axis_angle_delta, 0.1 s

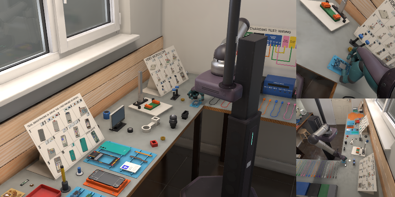R 364 -182 28, 0 0 -100, 96 27 0, 24, tips 16 20 107, 16 75 108, 6 44 74, -10 40 66, -21 39 59. Base. Camera -903 1639 1053, 62 -66 -42, -73 -68 -1

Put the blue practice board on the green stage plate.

position: 0.0 0.0 -0.3; gripper: 3.0; thumb: -0.1 -0.4 0.0; index: 0.0 0.4 0.0; middle: 0.0 -0.1 0.0; ring: 0.0 0.0 0.0; little: 0.1 0.0 -0.1
